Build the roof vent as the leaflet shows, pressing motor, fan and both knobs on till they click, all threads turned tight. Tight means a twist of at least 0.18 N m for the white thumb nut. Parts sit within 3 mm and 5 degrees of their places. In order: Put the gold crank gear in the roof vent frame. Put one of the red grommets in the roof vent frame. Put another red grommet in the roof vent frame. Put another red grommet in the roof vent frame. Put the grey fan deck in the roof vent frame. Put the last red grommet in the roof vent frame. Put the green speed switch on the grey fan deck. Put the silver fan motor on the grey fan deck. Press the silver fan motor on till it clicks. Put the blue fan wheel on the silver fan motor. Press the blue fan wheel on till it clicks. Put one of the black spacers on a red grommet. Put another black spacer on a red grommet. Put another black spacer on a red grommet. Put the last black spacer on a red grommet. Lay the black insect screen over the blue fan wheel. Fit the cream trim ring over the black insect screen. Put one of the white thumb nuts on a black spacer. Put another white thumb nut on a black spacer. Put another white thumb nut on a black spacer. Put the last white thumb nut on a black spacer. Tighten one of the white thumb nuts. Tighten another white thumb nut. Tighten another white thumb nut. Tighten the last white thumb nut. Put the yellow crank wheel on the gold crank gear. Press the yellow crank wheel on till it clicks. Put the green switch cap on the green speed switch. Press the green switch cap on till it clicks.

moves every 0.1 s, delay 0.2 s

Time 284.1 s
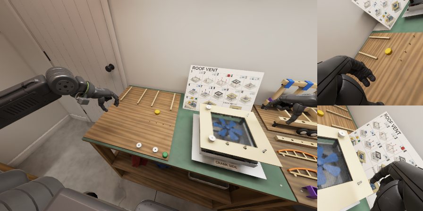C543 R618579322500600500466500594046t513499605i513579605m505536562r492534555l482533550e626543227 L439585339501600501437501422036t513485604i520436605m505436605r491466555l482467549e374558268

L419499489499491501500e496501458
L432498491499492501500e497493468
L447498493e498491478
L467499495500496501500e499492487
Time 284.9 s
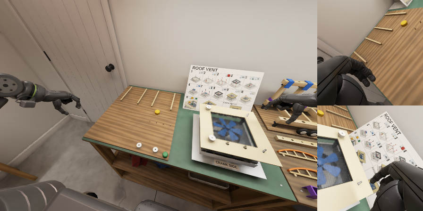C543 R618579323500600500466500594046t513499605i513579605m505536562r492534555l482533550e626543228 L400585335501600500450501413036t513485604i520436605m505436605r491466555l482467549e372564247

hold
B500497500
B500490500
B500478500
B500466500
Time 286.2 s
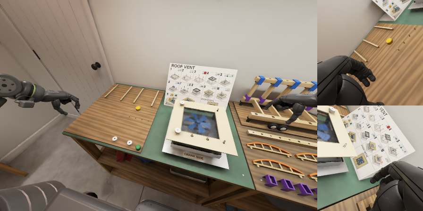C543 R618579323500600500466500594046t513499605i513579605m505536562r492534555l482533550e629543227 L399585335501600500450500413036t513485604i520436605m505436605r491466555l482467549e376563246

B500445499
B500453500
B500462500
B500473500
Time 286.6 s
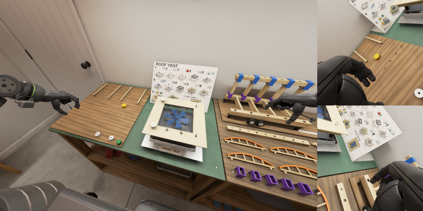C543 R617579323500600500466500594046t513499605i513579605m505536562r492534555l482533550e625543228 L399584335500600500450500413036t513485604i520436605m505436605r491466555l482467549e371563247

B500486500
hold
hold
hold
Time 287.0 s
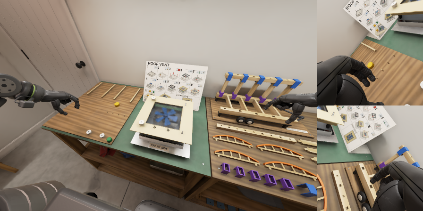C543 R617579323500600500466500594046t513499605i513579605m505536562r492534555l482533550e624543228 L399584335500600500450500413036t513485604i520436605m505436605r491466555l482467549e371563247

hold
hold
L502509499
L500523499e500495494
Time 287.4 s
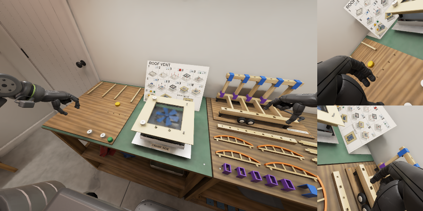C543 R618579323500600500466500594046t513499605i513579605m505536562r492534555l482533550e626543228 L399585335501600500450500413036t513485604i520436605m505436605r491466555l482467549e373563247

L499542500
L500556501
L501565501501500501500
L501566501
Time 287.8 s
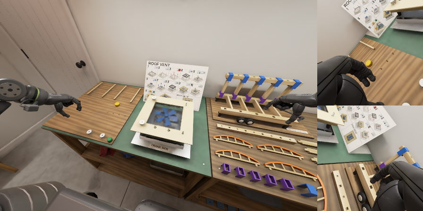C543 R618579323500600500466500594046t513499605i513579605m505536562r492534555l482533550e626543228 L399593335501600499450500413036t513485604i520436605m505436605r491466555l482467549e372563244

L500557499
L500543499e500502503
L500526498
L500513499
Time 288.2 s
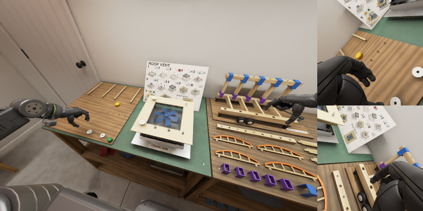C543 R618579323500600500466500594046t513499605i513579605m505536562r492534555l482533550e626543228 L399611336500600500450500413036t513485604i520436605m505436605r491466555l482467549e372562244

hold
L500501499
hold
hold
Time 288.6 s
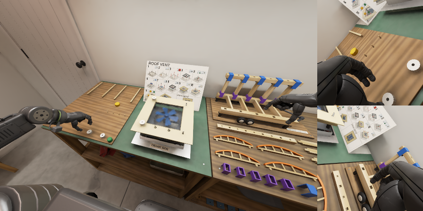C543 R618579323500600500466500594046t513499605i513579605m505536562r492534555l482533550e626543228 L399617336500600500450500413036t513485604i520436605m505436605r491466555l482467549e372563245

hold
hold
L501499499
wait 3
L499506499t500499500i499501500m500501500
L498514500t500495500m500502500
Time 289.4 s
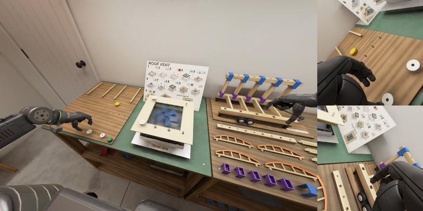C543 R618579323500600500466500594046t513499605i513579605m505536562r492534555l482533550e626543228 L400617336500600500450500413036t513485604i520436605m505436605r491466555l482467549e372563245

L498523500499501500500t500499500m500501500
L498528500
L498527500i500500501
L499523499
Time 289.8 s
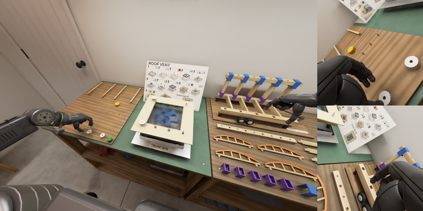C543 R618579323500600500466500594046t513499605i513579605m505536562r492534555l482533550e626543228 L399622336500600500450500414032t513482604i520437605m505438605r491466555l482467549e372562246

L499515499
hold
hold
L500500499
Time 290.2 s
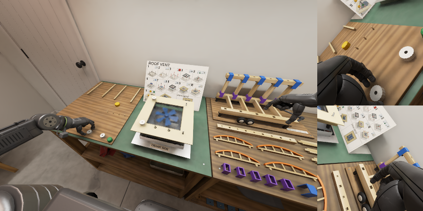C543 R618579323500600500466500594046t513499605i513579605m505536562r492534555l482533550e626543228 L399629336500600499449499414034t513484604i520437606m505438605r491466555l482467549e372562248

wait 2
L500500499t500495500i500506500m500505500
L500501500501499499500
Li500506499m500505500
L500501500t500496500i500507499m500505500
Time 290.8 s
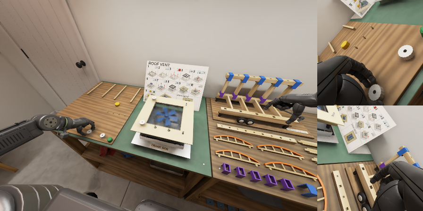C543 R618579323500600500466500594046t513499605i513579605m505536562r492534555l482533550e626543228 L399629336500600499449499414029t513482604i520440606m505440605r491466555l482467549e372562248

L500501499t500496500m500505500
Lt500499500i500502500m500505500
L500501499t500501500i500498500m500505500
L500501499500499500500t500497499i500501499m500501499
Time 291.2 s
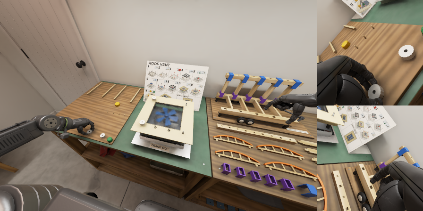C543 R618579323500600500466500594046t513499605i513579605m505536562r492534555l482533550e626543228 L399630336501600500450500413020t512479605i520445605m505446605r491466555l482467549e372562248

Lt501489498i500504499m500502499r500500499
L500500499500500500500t501486497i499506499m500503498r500500497l501500498
L500499499500501500500t501490498m500503499
L500498499500502500500t501490497m500504498
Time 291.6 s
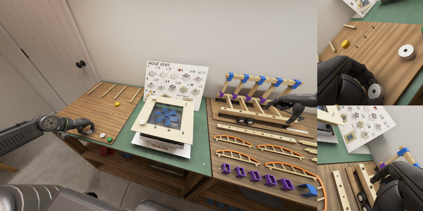C543 R618579323500600500466500594046t513499605i513579605m505536562r492534555l482533550e626543228 L399630336500600500451500413018t513477604i520445605m505447605r491466554l482467549e372562248

L500491499i499506498r500500498l500500498e500503496
L500481499r500500498e500503493
L500463499i499507498r500500498l500500498e500502489
L501446499e500500489
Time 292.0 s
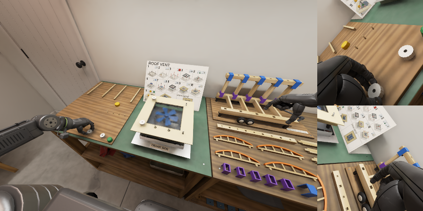C543 R618579323500600500466500594046t513499605i513579605m505536562r492534555l482533550e626543228 L399628336500600500449500414018t513477604i520445605m505447605r492466552l482467546e372562247

L507432500r500500498l500499498e500499493
L518427502t501488497m500505498e500498503
L538439506t501486496i499508498r500499498l500499498
L559455510r500499498
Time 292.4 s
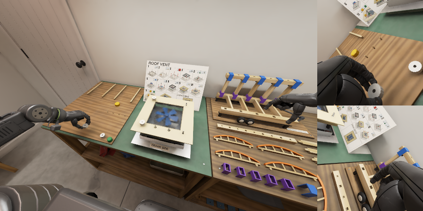C543 R618579323500600500466500594046t513499605i513579605m505536562r492534555l482533550e626543228 L401610337501600500449501414018t513477604i520445605m505447605r492466549l482466544e372562245

L575473513i499509498m500506498l500499499
L583483514r500499499
L586489514
L587491514
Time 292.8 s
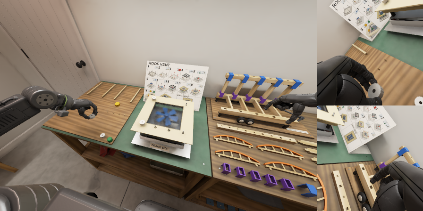C543 R618579323500600500466500594046t513499605i513579605m505536562r492534555l482533550e626543228 L417599340500600500449500414017t512477604i520446605m505448605r492465548l482465543e372560252

L587492514
L587492514
L588492514e537481575
L588492514e546480575
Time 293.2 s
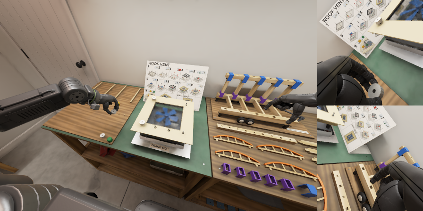C543 R618579322500600500466500594046t513499605i513579605m505536562r492534555l482533550e626543227 L447596345500600500449499414017t512477604i520446606m505448605r492465547l482465543e378554277

L587491514501499499500e555478572
L587491515
L586492515
L587492515
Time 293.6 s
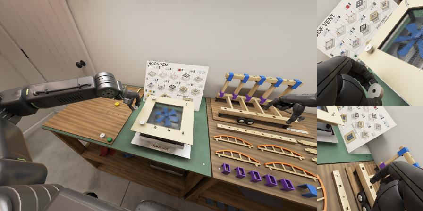C543 R617579322500600500466500594046t513499605i513579605m505536562r492534555l482533550e626543227 L471594349500600500449500414017t512477604i520446606m505448605r492465547l482465543e388549295

L587492515e578488548
L587491514t503486496i499509497r500499499e581488540
L586491514e582490532
L585492515e585494525
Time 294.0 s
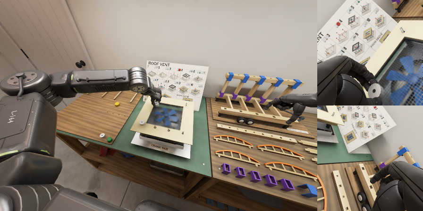C543 R617579322500600500466500594046t513499605i513579605m505536562r492534555l482533550e626543227 L501591355500600500450500413017t512477604i520446606m505448605r492465547l482465543e416543316

L582493514e582495517
L575495513
L556504510
L535513506
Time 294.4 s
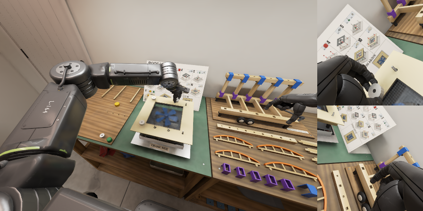C543 R617579322500600500466500594046t513499605i513579605m505536562r492534555l482533550e625543227 L524589359500600499450499414017t513477604i520446605m505448605r492464547l482465543e435541322

L515514504
L504509502
hold
hold
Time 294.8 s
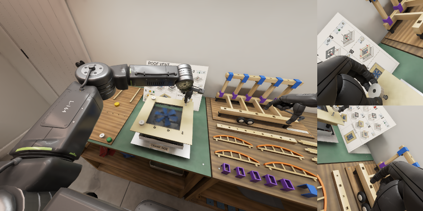C543 R617579322500600500466500594046t513499605i513579605m505536562r492534555l482533550e625543227 L536592361500600500450500414017t513477604i520446605m505448605r492464547l482465543e450543323

hold
hold
hold
L497499500
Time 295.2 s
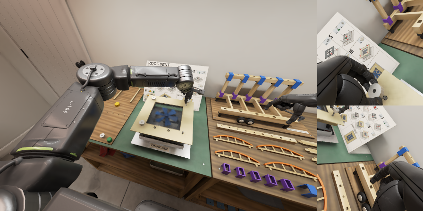C543 R617579322500600500466500594046t513499605i513579605m505536562r492534555l482533550e625543227 L537593361500600500450500413017t513477604i520446605m505448605r492464547l482465543e450544323

hold
L497499500m500504498
hold
hold
hold
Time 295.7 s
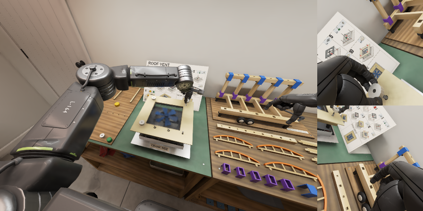C543 R617579322500600500466500594046t513499605i513579605m505536562r492534555l482533550e625543227 L536593361501600500450500413017t513477604i520446605m505448605r492464547l482465543e450544323

L498500499499500499500
L497502498497500498500
L497504497
L498505497
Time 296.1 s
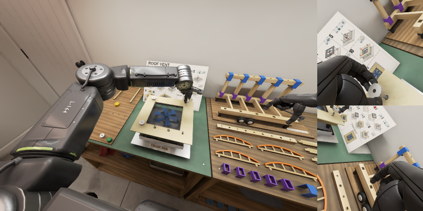C543 R617579322500600500466500594046t513499605i513579605m505536562r492534555l482533550e625543227 L536593362501600500450500413017t513477604i520446605m506448605r492464547l482465543e450544323

L498506498499500499500
L499507499
L499507499
L499499499
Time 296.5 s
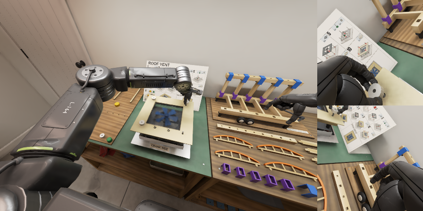C543 R617579322500600500466500594046t513499605i513579605m505536562r492534555l482533550e625543227 L536595361503600497450499413017t513477604i520446605m506448604r492464547l482465543e449545324

hold
hold
hold
hold
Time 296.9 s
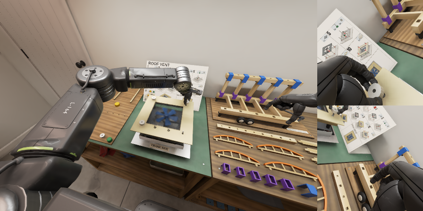C543 R617579322500600500466500594046t513499605i513579605m505536562r492534555l482533550e625543227 L536594361503600497450499413017t513477604i520446605m506448604r492464547l482465543e449545324

L498499499
hold
L498498499
L498495499
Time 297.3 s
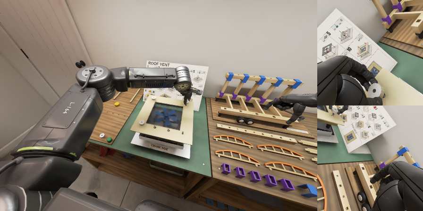C543 R617579322500600500466500594046t513499605i513579605m505536562r492534555l482533550e625543227 L536594361503600497450499413017t513477604i520446605m506448604r492464547l482465543e449545324

hold
hold
Li498510496m499504499
hold
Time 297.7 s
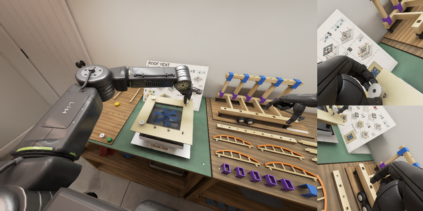C543 R617579322500600500466500594046t513499605i513579605m505536562r492534555l482533550e625543227 L536593361503600497450499413017t513477604i520446605m506448604r492464547l482465543e449545324

L499499499
hold
hold
hold
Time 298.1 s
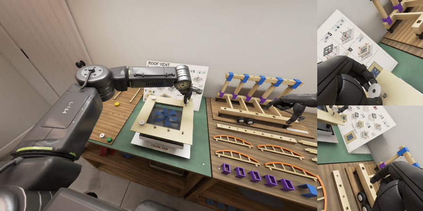C543 R617579322500600500466500594046t513499605i513579605m505536562r492534555l482533550e625543227 L536593361503600497450499413017t513477604i520446605m505448605r492464547l482465543e449545324

hold
L499499499
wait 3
L500500499501500502500
L500501499501500503500
L500504499
L499505499
L499507499
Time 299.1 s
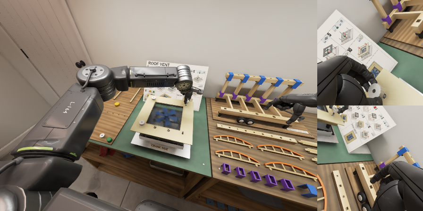C543 R617579322500600500466500594046t513499605i513579605m505536562r492534555l482533550e625543227 L536594361500600498450498413017t513477604i520446605m505448605r492464547l482465543e450544323

L498507499
L498509499
L499499500
Lt501486497i499510498m500502500
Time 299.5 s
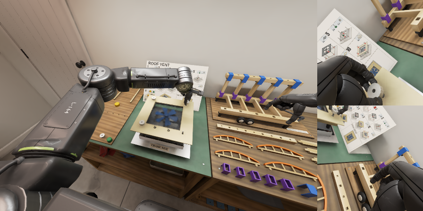C543 R617579322500600500466500594046t513499605i513579605m505536562r492534555l482533550e625543227 L536595361500600498450499413017t513477604i520446604m505448604r492464547l482465543e450545324

L499496500
L498497498
hold
Li498510496m500504498
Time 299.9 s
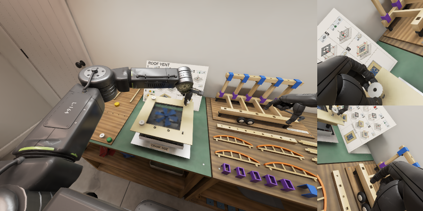C543 R617579322500600500466500594046t513499605i513579605m505536562r492534555l482533550e625543227 L536595361500600498450498413017t512476605i521446605m505448605r492464547l482465543e450545323

hold
L498497500
L498495499
hold
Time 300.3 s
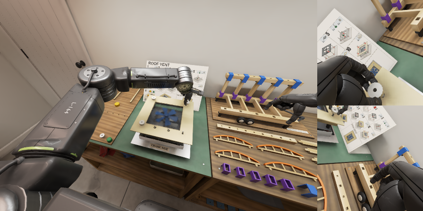C543 R617579322500600500466500594046t513499605i513579605m505536562r492534555l482533550e625543227 L536595361500600498450498413017t512476605i521446605m505448605r492464547l482465543e450545324

L499496499t503486496
hold
hold
hold
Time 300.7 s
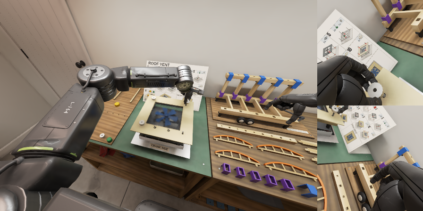C543 R617579322500600500466500594046t513499605i513579605m505536562r492534555l482533550e625543227 L536593361500600498450498413017t512476605i521446605m505448605r492464547l482465543e450545324

hold
L498499500497500496500
L497499500493500493500
L496499501490500490500
L496500501489500489500
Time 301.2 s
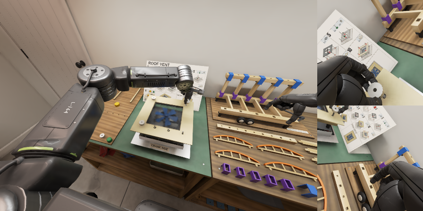C543 R617579322500600500466500594046t513499605i513579605m505536562r492534555l482533550e625543227 L536593361501600497450498413017t512476605i521446605m505448605r492464547l482465543e449545324

L496500501489500488500
L496499501489500488500
L496500501489500488500t504486496m501503499
L496501501489500489500
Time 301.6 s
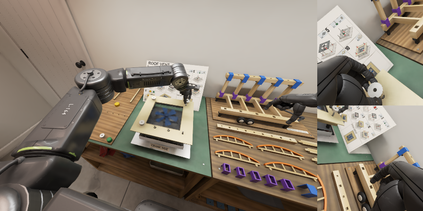C543 R617579322500600500466500594046t513499605i513579605m505536562r492534555l482533550e625543227 L536593361513598485449494414017t512476605i521446605m505448605r492464547l482465543e445549324

L497502501492500492500
hold
L498500500
hold
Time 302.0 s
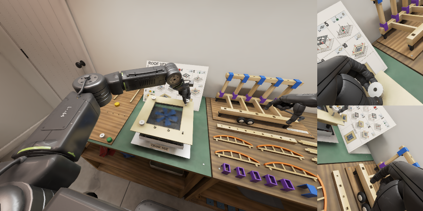C543 R617579322500600500466500594046t513499605i513579605m505536562r492534555l482533550e625543227 L536594361523594475448490415017t513476605i521446605m506448605r492464547l482465543e443553324

hold
hold
L498501499500500502500
L498503499
L498504499500500502500
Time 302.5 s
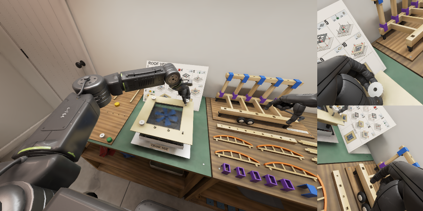C543 R617579322500600500466500594046t513499605i513579605m505536562r492534555l482533550e625543227 L536594361524594474449489415017t513476605i521446605m506448605r492464547l482465543e442553324

L498505499
L498506499
L498507499
L499508499
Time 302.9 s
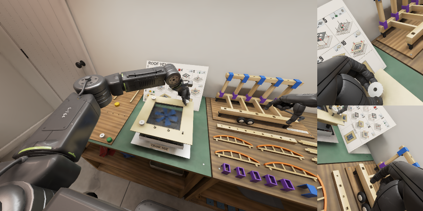C543 R617579322500600500466500594046t513499605i513579605m505536562r492534555l482533550e625543227 L535595361522594474449488415017t514476605i521446605m506448605r492464547l482465543e443553324

L499499499
hold
hold
hold
